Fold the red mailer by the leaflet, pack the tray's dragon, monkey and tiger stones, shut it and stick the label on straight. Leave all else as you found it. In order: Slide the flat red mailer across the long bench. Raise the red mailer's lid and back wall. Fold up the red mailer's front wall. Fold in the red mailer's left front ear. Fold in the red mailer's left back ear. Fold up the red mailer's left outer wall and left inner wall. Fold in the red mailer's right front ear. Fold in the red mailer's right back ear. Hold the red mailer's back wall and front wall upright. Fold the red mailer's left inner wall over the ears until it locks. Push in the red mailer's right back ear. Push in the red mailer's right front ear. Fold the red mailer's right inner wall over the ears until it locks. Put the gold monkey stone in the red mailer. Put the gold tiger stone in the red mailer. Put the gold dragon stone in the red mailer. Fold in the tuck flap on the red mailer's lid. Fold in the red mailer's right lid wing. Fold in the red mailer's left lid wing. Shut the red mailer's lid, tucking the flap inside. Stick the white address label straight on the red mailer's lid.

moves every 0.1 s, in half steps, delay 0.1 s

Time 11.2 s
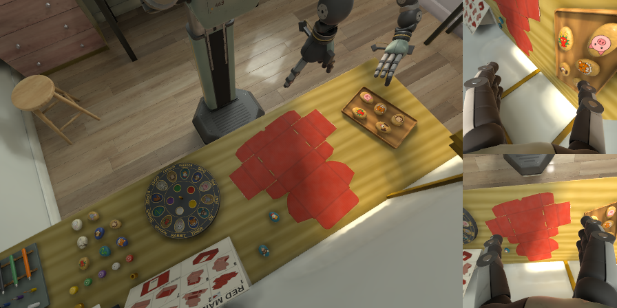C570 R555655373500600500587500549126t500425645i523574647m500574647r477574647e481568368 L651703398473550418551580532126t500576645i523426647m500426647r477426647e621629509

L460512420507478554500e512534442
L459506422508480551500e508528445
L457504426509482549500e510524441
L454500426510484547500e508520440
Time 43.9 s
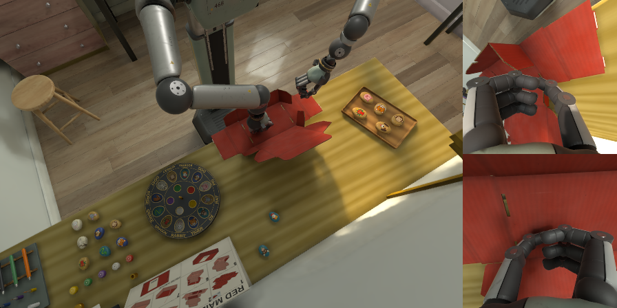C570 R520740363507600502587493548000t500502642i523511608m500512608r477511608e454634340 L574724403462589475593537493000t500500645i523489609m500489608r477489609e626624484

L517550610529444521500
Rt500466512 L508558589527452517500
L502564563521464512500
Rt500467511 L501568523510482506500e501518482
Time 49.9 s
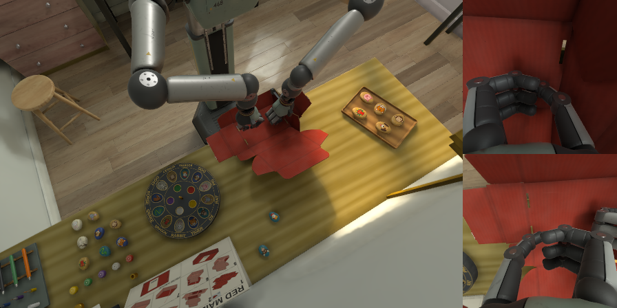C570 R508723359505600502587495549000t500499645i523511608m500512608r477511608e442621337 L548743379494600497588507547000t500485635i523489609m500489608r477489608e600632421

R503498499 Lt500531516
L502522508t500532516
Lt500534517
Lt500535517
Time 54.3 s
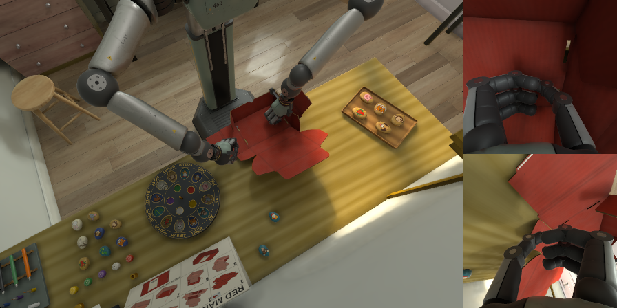C570 R494732328547585525493476597000t500500645i523511608m500512608r477511608e408626342 L546741378493600496588508546000t500491639i523489609m500489608r477489608e600632421

R529536457473448478500
R536522485481466485500
R545500518490484492500
R535480540498498499500
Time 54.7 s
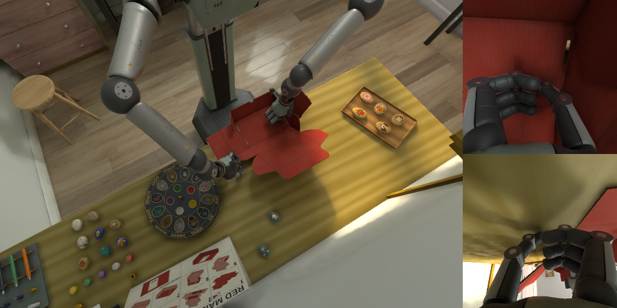C570 R502740319550582528453499588000t500500645i523511608m500512608r477511608e421630339 L546741378493600496588508546000t500491639i523489609m500489608r477489608e600632421

R506462547500508504500
R482456552502518508500
R475462562507528513500
R481472574509538517500
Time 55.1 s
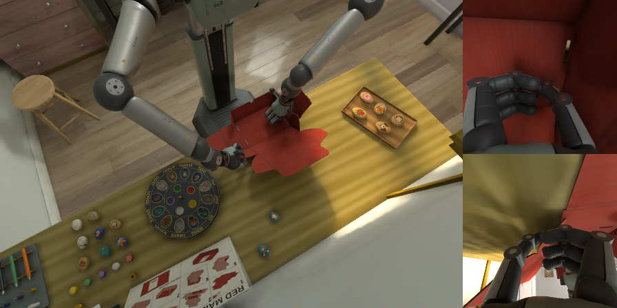C570 R502732330549584524461496592000t500499645i523511608m500512608r477511608e411625341 L546741378493600496588508546000t500491639i523489609m500489608r477489608e600632421

R496484580510546519500t500501500
R520490575512552523500e503500499
R547488563512556523500e543496485 Lt500536514
R565490548513556521500t500502500
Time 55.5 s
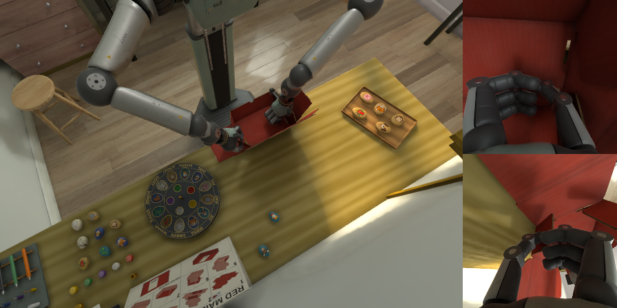C570 R501729343544588515491487599000t500499645i523511608m500512608r477511608e407625342 L546741378494600496588508546000t500491639i523489609m500489608r477489608e600632421

R569498529511552517500t500502499
R553502516508538514500 Lt500537515
R528502507505520507500
R497494498500498500500 Lt500541515
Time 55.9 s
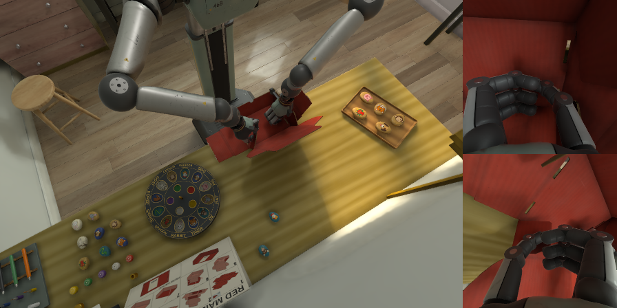C570 R514728351536593507531481593000t500500645i523511608m500512608r477511608e424626338 L546742378493600496588508546000t500491639i523489609m500489608r477489608e600632421

R465480492496474491500 Lt500538515
R449464485494466485500
R449450481497470485500 Lt500539515
R462456481510492490500
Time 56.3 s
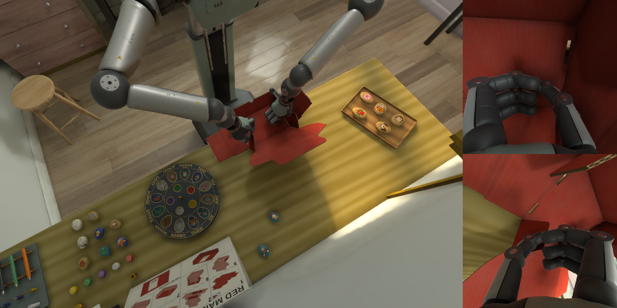C570 R508724349540591510516482597000t500501645i523511608m500512608r477511608e414623340 L546741378493600496588508546000t500492639i523489609m500489608r477489608e600632421

R478478486527524497500t500499500e463490514 Lt500539515
R488496489540546502500 Lt500540515
R490504490544552504500
R485506489545552505500
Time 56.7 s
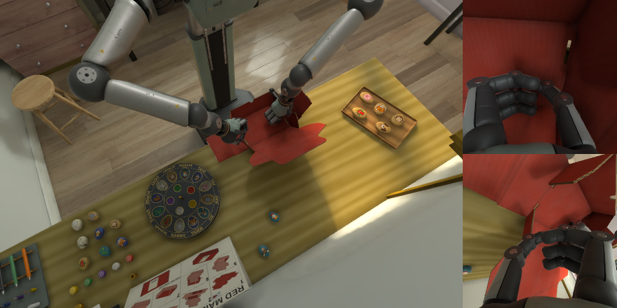C570 R502718346546586520526465590000t500500645i523511608m500512608r477511608e403621343 L546741378493600496588508546000t500492639i523489609m500489608r477489608e600632421

R486506488546550507500 Lt500541515
R488508489548548508500
R488510489547548510500
R488508489546546512500
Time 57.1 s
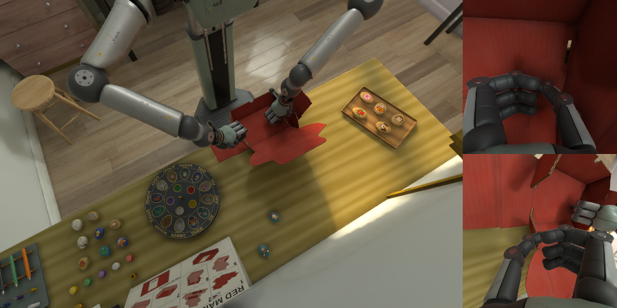C570 R498720343553579532561439551000t500500645i523511608m500512608r477511608e399627346 L546741378493600496588508546000t500492640i523489609m500489608r477489608e600632421

R488508489550546514500 Lt500541515
R488508489550544514500
R488510489551542515500e504516500
R488510489552542518500
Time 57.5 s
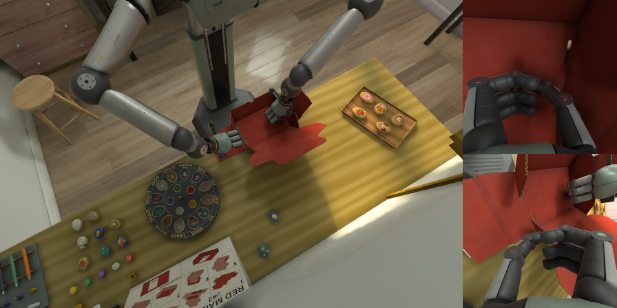C570 R495721341557572540575435509000t500500645i523511608m500512608r477511608e398630347 L546741378493600496588508546000t500493640i523489609m500489608r477489608e600632421

R490508490551540519500
R489508491553538520500
R488510489553536520500
R488510489552534522500
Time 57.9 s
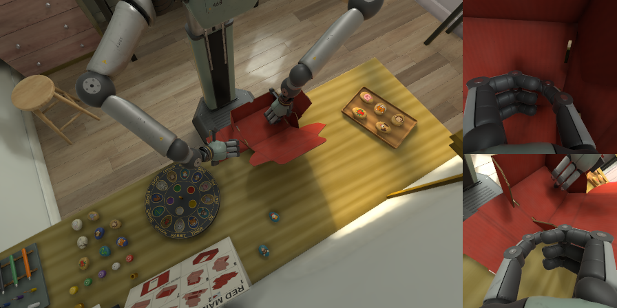C570 R492723338562562548579452461000t500500645i523511608m500512608r477511608e399634347 L546741378493600496588508546000t500493640i523489609m500489608r477489608e600632421

R488510489555534524500 Lt500540514
R490508490552530522500
R490508492546526521500
R494506494536518518500
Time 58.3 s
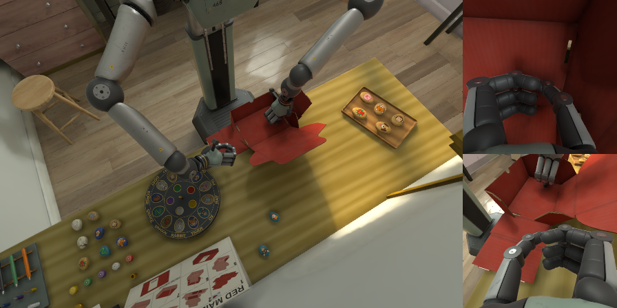C570 R489725336566551556569491428000t500500645i523511608m500512608r477511608e404641347 L546741378493600496588508546000t500493640i523489609m500489608r477489608e600632421

R497504496522512510500
R501500498509506505500 Lt500539514
R499500502
hold
